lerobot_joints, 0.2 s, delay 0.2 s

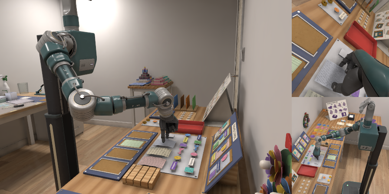R joints 42 25 -53 79 67 -73 -51, 530 -34 23, -1 -17 -99, 5 98 -17, 31, tips 15 15 124, 15 78 125, 6 44 74, -10 40 66, -21 39 59. Torso joints 777. Base. Camera 740 -919 420, -31 93 -21, 95 31 -4
{"j1.pos": 42.0, "j2.pos": 24.6, "j3.pos": -52.7, "j4.pos": 78.5, "j5.pos": 66.7, "j6.pos": -73.4, "j7.pos": -51.4, "grip.pos": 32, "thumb_x.pos": 15.3, "thumb_y.pos": 15.4, "thumb_z.pos": 124.2, "index_x.pos": 15.2, "index_y.pos": 78.2, "index_z.pos": 125.2, "middle_x.pos": 6.1, "middle_y.pos": 43.9, "middle_z.pos": 74.0, "ring_x.pos": -9.8, "ring_y.pos": 40.0, "ring_z.pos": 65.9, "little_x.pos": -21.1, "little_y.pos": 39.1, "little_z.pos": 59.2, "t1.pos": 776.6, "forward.pos": 0.0, "left.pos": 0.0, "turn_left.pos": 0.0}

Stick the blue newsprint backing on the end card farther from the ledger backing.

{"j1.pos": 42.1, "j2.pos": 25.3, "j3.pos": -52.4, "j4.pos": 79.2, "j5.pos": 67.1, "j6.pos": -74.0, "j7.pos": -51.3, "grip.pos": 23, "thumb_x.pos": 15.3, "thumb_y.pos": 22.1, "thumb_z.pos": 124.2, "index_x.pos": 15.0, "index_y.pos": 71.9, "index_z.pos": 125.2, "middle_x.pos": 6.1, "middle_y.pos": 43.9, "middle_z.pos": 71.0, "ring_x.pos": -9.8, "ring_y.pos": 40.0, "ring_z.pos": 63.9, "little_x.pos": -21.1, "little_y.pos": 39.1, "little_z.pos": 57.2, "t1.pos": 776.5, "forward.pos": -0.1, "left.pos": 0.0, "turn_left.pos": 0.0}
